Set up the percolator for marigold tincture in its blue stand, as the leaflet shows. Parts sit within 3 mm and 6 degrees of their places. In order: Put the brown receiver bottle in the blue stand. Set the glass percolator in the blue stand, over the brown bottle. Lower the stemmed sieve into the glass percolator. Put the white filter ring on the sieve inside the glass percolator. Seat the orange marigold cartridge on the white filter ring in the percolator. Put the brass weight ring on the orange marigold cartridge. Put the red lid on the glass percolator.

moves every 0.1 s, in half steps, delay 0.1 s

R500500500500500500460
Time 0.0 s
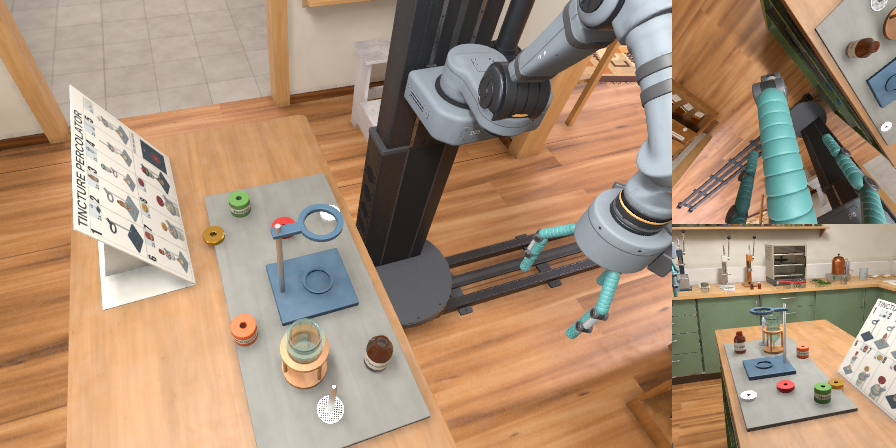C552 R596658337500600501405500468128e591564392

R492504500
R480508499
R460518496504498506500
R440526496507494514500
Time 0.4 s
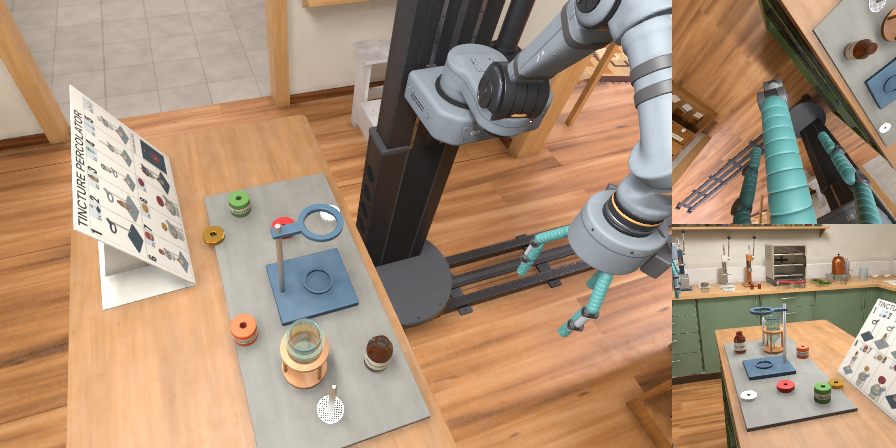C552 R593660337499600501405499468111e590564392

R430530495511492522500
R430530495515490529500
R434528497517488531500
R436526497517488533500
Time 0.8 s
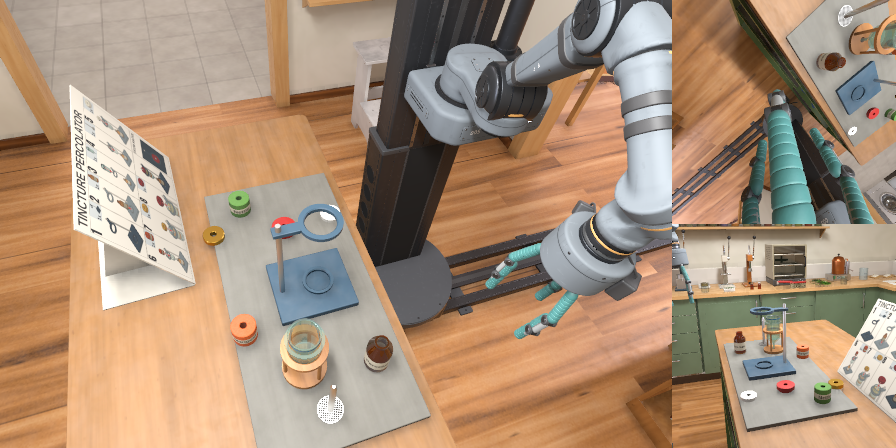C552 R578666336481598511409487461088e588569384

R436526497517488533500
R436526495517488533500
R436526495517488533500
R436524495517486533500
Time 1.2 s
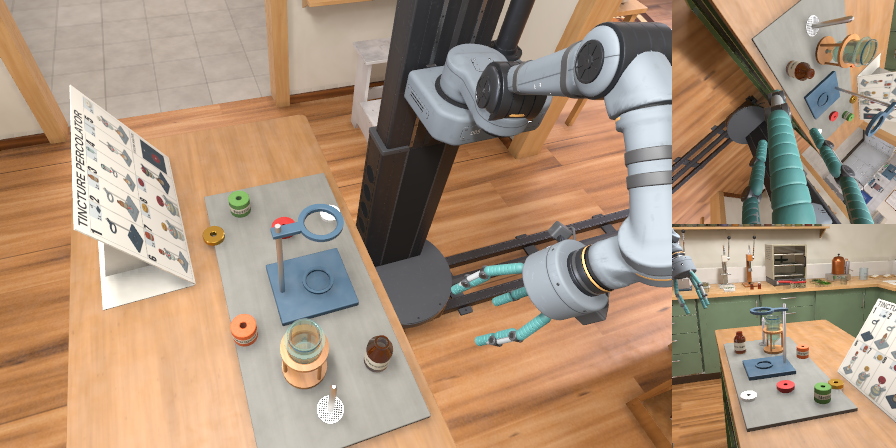C552 R563672336458588521418472450088e590578374

R436524495517486533500
R436524495515488533500
R436524497515488533500
R436524495517488531500
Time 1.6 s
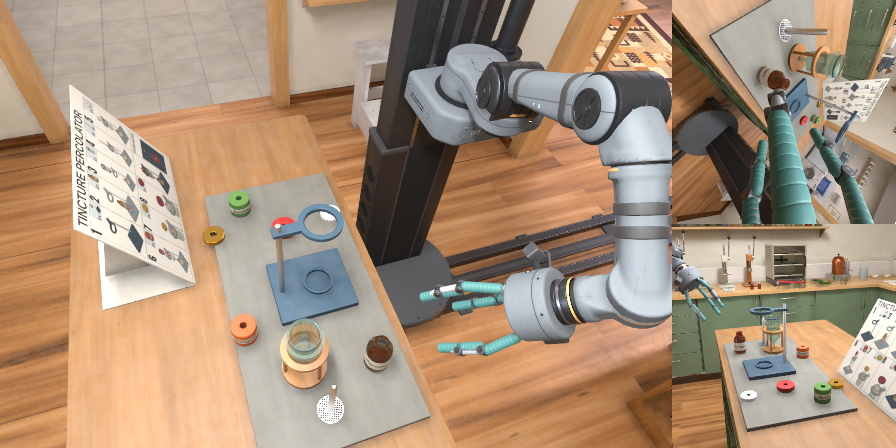C552 R549677335436572526431462438088e592589366

R436526493517488529500
R434528495515488529500
R434530495511490524500
R432536495509492520500
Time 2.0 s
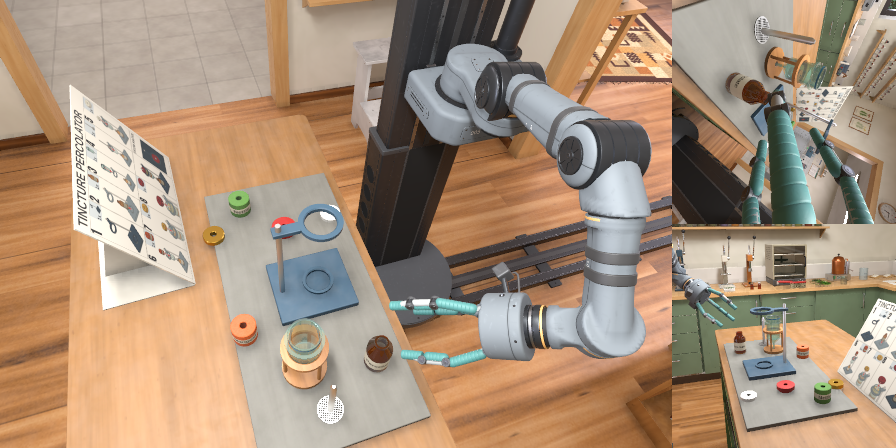C552 R535683334420553528446457428088e591603359

R444536496507494514500
R468532497
R488520498500498502500
hold
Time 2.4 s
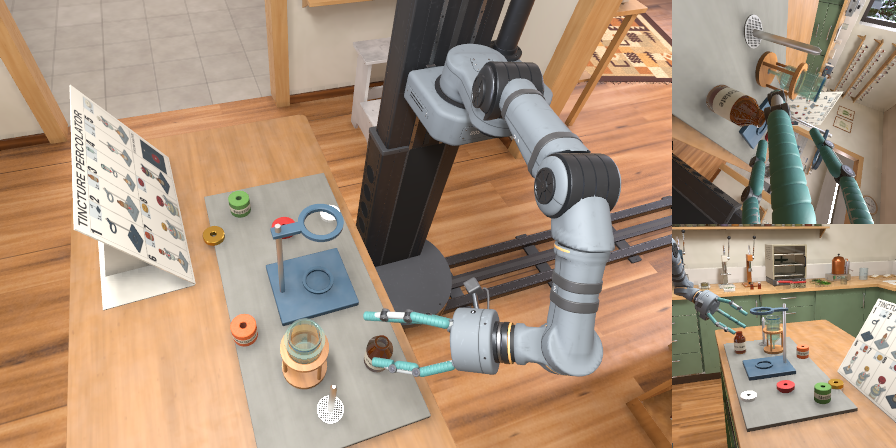C552 R525690334415545528452456424088e587615356

hold
R500500500
hold
hold
R500510502
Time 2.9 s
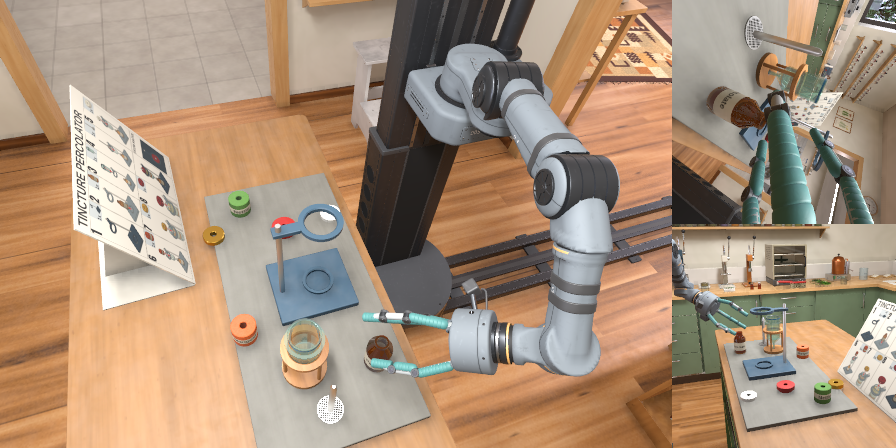C552 R525691334415545527453456424088e587616356

R498524502
R498540500
R498550500500500498500
R500550502
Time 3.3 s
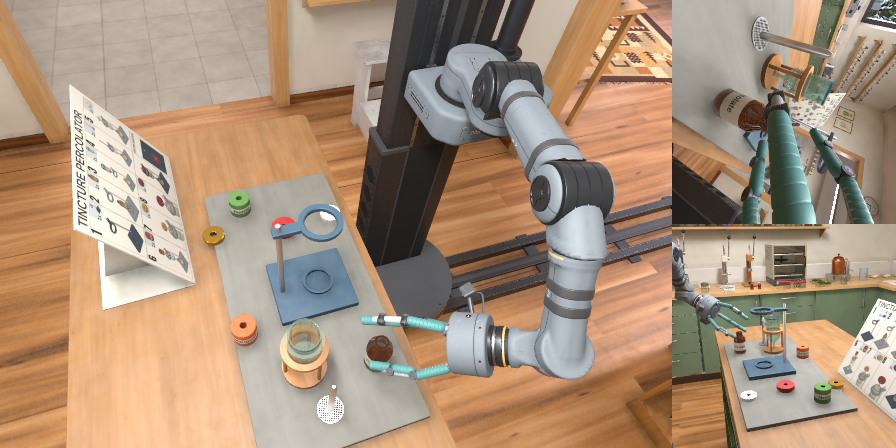C552 R524696334415545527452456424088e586620355

R500542500500500500484
R500530498
R500518498
R500508500
